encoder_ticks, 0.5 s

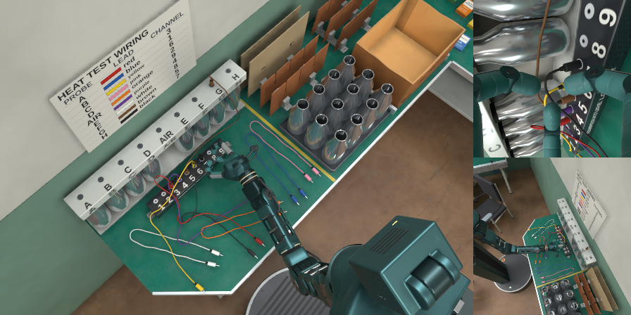R joints 23 6 86 -50 8 -101, 625 -153 109, 89 5 -46, -42 51 -75, 27, tips 0 -21 136, 19 11 137, -19 11 136. Torso joints 646. Base. Camera 190 252 1505, 24 -30 -92, -77 -64 1
2306,2122,3027,1479,2134,901,27,0,-21,136,19,11,137,-19,11,136,646,0,0,2048

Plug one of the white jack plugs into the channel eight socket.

2249,2064,3174,1461,1780,1301,26,0,-22,136,18,11,137,-19,11,137,646,0,0,2048
